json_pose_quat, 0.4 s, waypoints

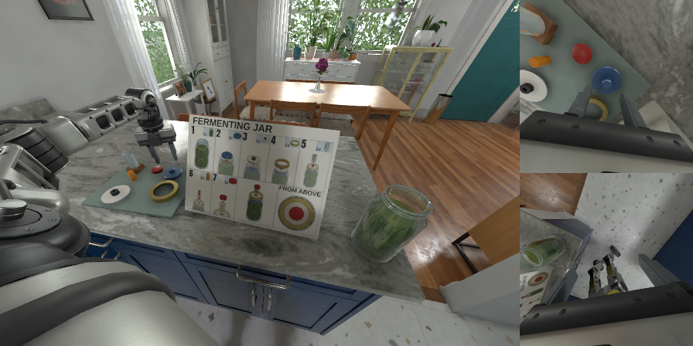R 330 -330 338, 0 0 -100, -50 -87 0, 110. L 383 611 91, 0 0 -100, 76 -65 0, 50. Base. Head 31 40. Camera 113 44 461, 65 40 -64, 52 -86 0
{"right": {"position": [0.330, -0.330, 0.338], "rotation": [0.002, -0.967, 0.257, 0.000], "gripper": 0.110}, "left": {"position": [0.383, 0.611, 0.091], "rotation": [0.000, 0.909, 0.417, 0.002], "gripper": 0.050}, "base": [0.000, 0.000, 0.000], "head": [0.545, 0.700]}

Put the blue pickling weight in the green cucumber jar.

{"right": {"position": [0.330, -0.330, 0.339]}, "left": {"position": [0.383, 0.611, 0.071], "rotation": [-0.002, 0.911, 0.412, 0.001]}, "head": [0.532, 0.682]}
